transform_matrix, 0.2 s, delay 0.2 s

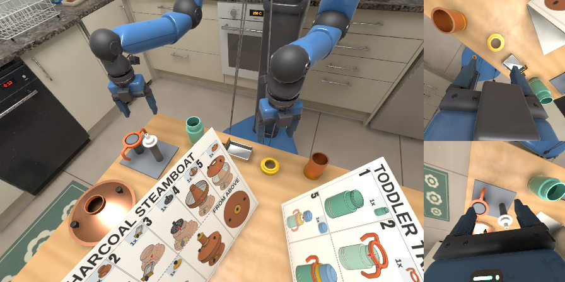R 562 -244 180, 0 0 -100, -54 84 0, 84. L 452 177 159, 0 0 -100, 59 -81 0, 78. Base. Camera 848 253 630, -49 -38 -79, -50 86 -10
right matrix: -0.840 -0.543 -0.002 0.562 -0.543 0.840 0.004 -0.244 -0.001 0.005 -1.000 0.180; gripper: 0.084
left matrix: 0.807 0.590 0.001 0.452 0.590 -0.807 0.003 0.177 0.003 -0.002 -1.000 0.159; gripper: 0.078
base: 0.000 0.000 0.000

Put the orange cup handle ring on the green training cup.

right matrix: -0.840 -0.543 -0.002 0.562 -0.543 0.840 0.002 -0.242 0.000 0.003 -1.000 0.181
left matrix: 0.807 0.590 0.002 0.452 0.590 -0.807 0.001 0.179 0.002 0.000 -1.000 0.159
base: 0.020 -0.062 0.025
